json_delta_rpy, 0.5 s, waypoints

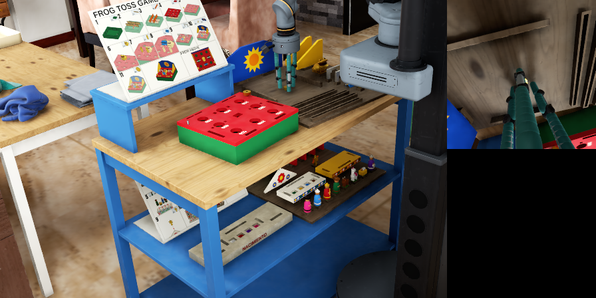R 594 -102 34, 0 0 -100, -92 -40 0, 42. Base. Camera -752 1366 816, 68 -57 -46, -67 -74 -8

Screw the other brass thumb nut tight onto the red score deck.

{"arm": {"position": {"x": 0.0, "y": 0.0, "z": -2.0}, "rotation": {"roll": 0.0, "pitch": -0.1, "yaw": 0.5}, "grip": 0.02}, "base": {"forward": 0.0, "left": -0.2, "turn_left": 0.0}}
